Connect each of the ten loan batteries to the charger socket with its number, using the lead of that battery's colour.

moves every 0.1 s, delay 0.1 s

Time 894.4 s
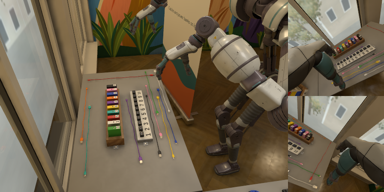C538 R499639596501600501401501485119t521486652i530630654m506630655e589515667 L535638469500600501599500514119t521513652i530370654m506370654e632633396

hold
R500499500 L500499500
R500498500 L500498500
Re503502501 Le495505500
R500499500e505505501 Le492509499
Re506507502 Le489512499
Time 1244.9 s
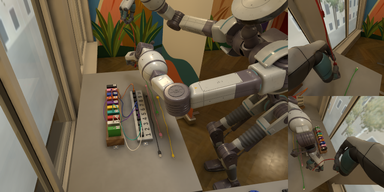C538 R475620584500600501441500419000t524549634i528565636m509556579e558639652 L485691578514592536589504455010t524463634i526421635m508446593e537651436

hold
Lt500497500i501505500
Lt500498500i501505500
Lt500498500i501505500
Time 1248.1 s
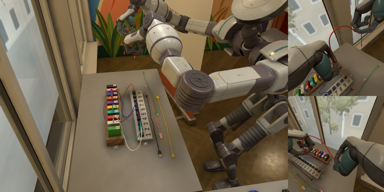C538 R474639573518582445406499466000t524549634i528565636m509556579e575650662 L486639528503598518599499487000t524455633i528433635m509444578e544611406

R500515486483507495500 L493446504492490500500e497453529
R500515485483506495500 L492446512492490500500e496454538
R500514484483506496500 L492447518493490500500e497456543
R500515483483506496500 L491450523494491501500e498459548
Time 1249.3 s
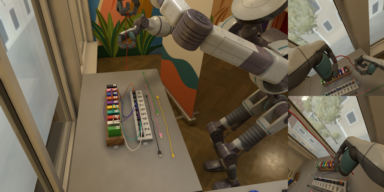C538 R474650557514542410401500484000t524549634i528565636m509556579e587663665 L478597543500600500599500515000t524455633i528433636m509444578e544576444

Ri502490494
Rt501504496i501498496m500499504
Rt500494498i499508498m500500507
Rt500488499i498514499m500497511
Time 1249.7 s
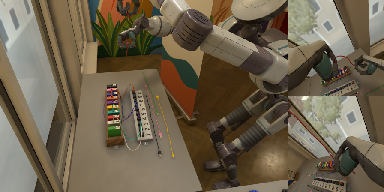C538 R474650558514542410401500484000t524549633i528566635m509555582e587663665 L478597544500600500599500515000t524455633i528433636m509444578e544576444

Rt500487501i498514501m500499510
Rt500492501i499508501m500500507
hold
hold
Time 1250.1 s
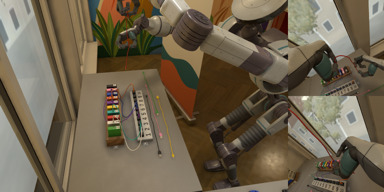C538 R474650558514542410401500484009t524537633i526579635m509554592e587663665 L478597544500600500599500515000t524455633i528433636m509444578e544576444

hold
hold
R499498505
R497492518
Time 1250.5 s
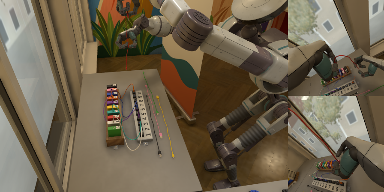C538 R474649558514542410401500484010t524537633i526579635m509554593e587663665 L478597544500600500599500515000t524455633i528433636m509444578e544576444

R495491530502500500500
R493501532508498502500
R492514526514497504500
R492526514517496505500
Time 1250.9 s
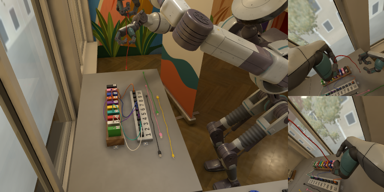C538 R471650570515552416402499482010t524537633i526579635m509554593e588660666 L478597544500600500599500515000t524455633i528433636m509444578e544576444

R493532504518496505500
R494535500519496505500
R495535499519496506500e492498497
R495535499518496506500
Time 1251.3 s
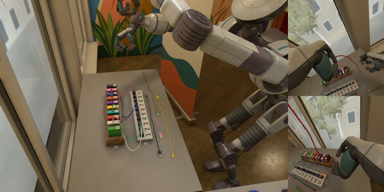C538 R469666572514573433403497475010t524537633i526579635m509554593e584660664 L478597544500600500599500515000t524455633i528433636m509444578e544576444

R495535500518497506500
R495534500518497505500
R495531499517497505500
R496526499514497504500
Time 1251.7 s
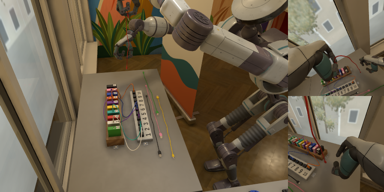C538 R466681573511588454405496470010t524537633i526579635m509554593e581661662 L478597544500600500599500515000t524455633i528433636m509444578e544576444

R498519500510498503500
R499508500505499502500
hold
hold
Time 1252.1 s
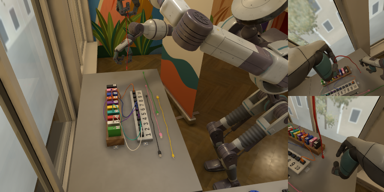C538 R466686574509592463406496467010t524537633i526579635m509554593e580662661 L478597544500600500599500515000t524455633i528433636m509444578e544576444

R500500500
hold
hold
hold
hold
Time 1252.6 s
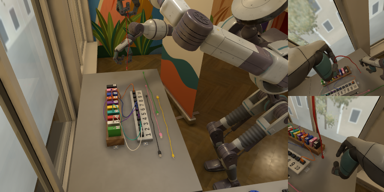C538 R466686574509592463406496467010t524537633i526579635m509554593e580662661 L478597544500600500599500515000t524455633i528433636m509444578e544576444

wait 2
R504500489501501500500
R508500478501501501500
R510500472502501501500
R511500473
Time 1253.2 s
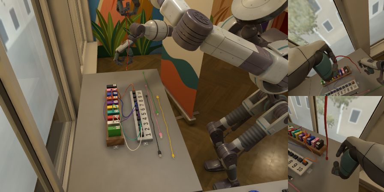C538 R468686566508593464405496469010t524537633i526579635m509554593e579663660 L478597544500600500599500515000t524455633i528433636m509444578e544576444

R510500478
R508501485
R504500493
hold
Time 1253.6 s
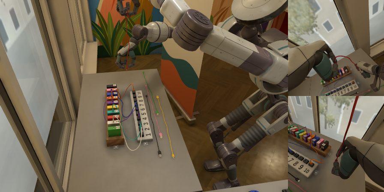C538 R472686560508593465405496469010t524537633i526579635m509554593e577665659 L478597544500600500599500515000t524455633i528433636m509444578e544576444

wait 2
Rt500505500i500496500
Rt500506500i500495500
Rt500506500i501495500
Ri501495500
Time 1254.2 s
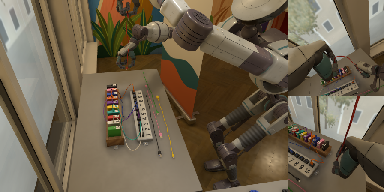C538 R472686560508593465405496469003t524541633i526576635m509554593e577665659 L478597544500600500599500515000t524455633i528433636m509444578e544576444

Rt500502500i501495500
Rt500502500i500495500
Rt500503500i500495500
Rt500504500i500495500
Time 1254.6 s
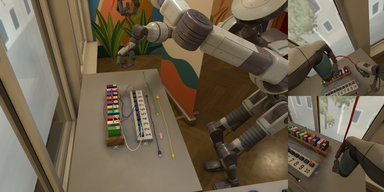C538 R472686560508593465405496469000t524544633i527570636m509554593e577665659 L478597544500600500599500515000t524455633i528433636m509444578e544576444

Rt500504500
Rt501504498i501496498
Rt502514493i503487492m500500497
Rt503522487i505479486m500499496
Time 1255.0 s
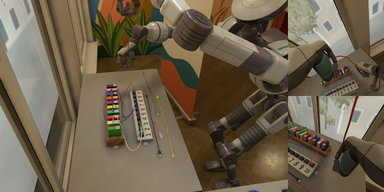C538 R472686560508593465405496469000t524547634i528568636m509554593e577665659 L478597544500600500599500515000t524455633i528433636m509444578e544576444

Rt503524485i504477484
Rm500500496
Rt505524485i505476483m500500496
Rm500500496
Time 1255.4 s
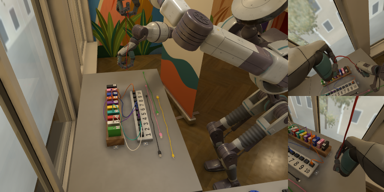C538 R472686560508593465405496469000t523547633i528567636m509554587e577665659 L478597544500600500599500515000t524455633i528433636m509444578e544576444

Rm500500496
R500499499 L501503497
R499495497m500500496e497496500 L503513487502499501500
R498490495500501501500 L504525476503499501500
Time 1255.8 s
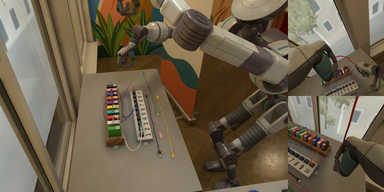C538 R472686559508593464405496469000t522547634i527567637m509554583e577664658 L478598543500600500599500515000t524455633i528433636m509444578e544578441

R497487493500502501500m500501497 L505533466505498501500
R497486491500502500500 L506537463505498502500e501525451
R496485491500502499500 L507539463505497502500e504525451
R495484490500502500500 L508539464505497501500e506528452
